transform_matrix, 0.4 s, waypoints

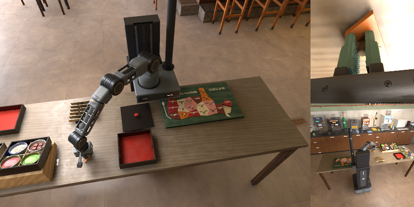R 470 -447 19, -1 0 -100, 6 -100 0, 12. Base. Camera 1076 -150 1148, -63 12 -77, 19 98 0
matrix: 0.998 0.061 -0.007 0.470 0.061 -0.998 0.002 -0.447 -0.007 -0.003 -1.000 0.019; gripper: 0.012
base: 0.000 0.000 0.000

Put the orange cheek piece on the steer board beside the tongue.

matrix: 0.998 0.055 -0.009 0.462 0.055 -0.999 0.000 -0.405 -0.009 -0.001 -1.000 0.089; gripper: 0.000
